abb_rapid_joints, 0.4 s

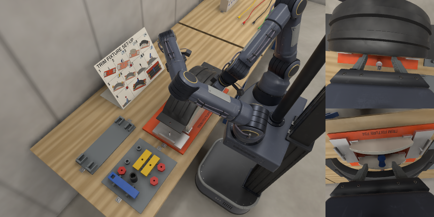R joints -63 35 6 110 -44 54 95, 299 113 208, 41 -1 -91, 0 100 -1, 70. L joints 14 55 56 74 -43 104 -134, 463 115 211, -41 -1 -91, -1 100 0, 70. Torso joints 580. Base. Camera 66 834 1046, 35 -48 -80, -81 -58 -1
T_ROB_R: MoveAbsJ [-62.5,35.0,6.0,109.9,-43.6,53.8,95.4], vmax, fine, tool0;
T_ROB_R: g_MoveTo 70.1;
T_ROB_L: MoveAbsJ [14.5,55.3,56.0,73.7,-42.6,104.4,-133.5], vmax, fine, tool0;
T_ROB_L: g_MoveTo 70.1;
Set_torso [580.0];
Set_base [0.0,0.0,0.0];

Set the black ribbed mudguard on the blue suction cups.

T_ROB_R: MoveAbsJ [-64.3,41.3,3.0,112.2,-48.7,46.4,102.5], vmax, fine, tool0;
T_ROB_R: g_MoveTo 70.0;
T_ROB_L: MoveAbsJ [17.1,58.0,53.8,78.3,-45.0,98.9,-134.2], vmax, fine, tool0;
T_ROB_L: g_MoveTo 69.8;
Set_base [-0.1,0.1,0.0];
